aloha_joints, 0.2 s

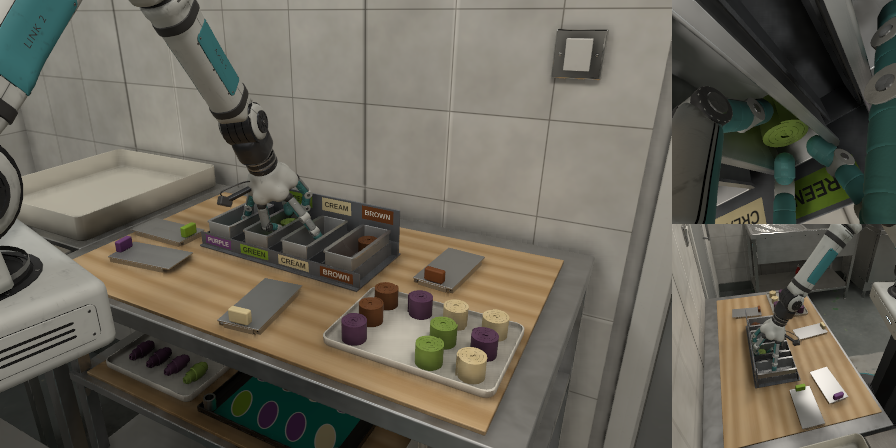R joints -18 36 108 -14 10 19, 656 186 57, 44 9 -89, 87 19 45, 39, tips 0 -27 146, 97 -32 142, 16 22 145, -16 22 146, -98 -31 141. Torso joints 713. Base. Camera -31 -641 492, 65 65 -39, 70 -71 -2
[-0.309, 0.628, 1.878, -0.238, 0.173, 0.323, 0.25, 0.000, -0.027, 0.146, 0.097, -0.032, 0.142, 0.016, 0.022, 0.145, -0.016, 0.022, 0.146, -0.098, -0.031, 0.141, 0.713, 0.000, 0.000, 0.000]

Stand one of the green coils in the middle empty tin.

[-0.309, 0.610, 1.875, -0.213, 0.192, 0.298, 0.27, 0.000, -0.027, 0.146, 0.098, -0.032, 0.141, 0.019, 0.023, 0.146, -0.019, 0.023, 0.147, -0.098, -0.031, 0.141, 0.713, 0.000, 0.000, 0.000]
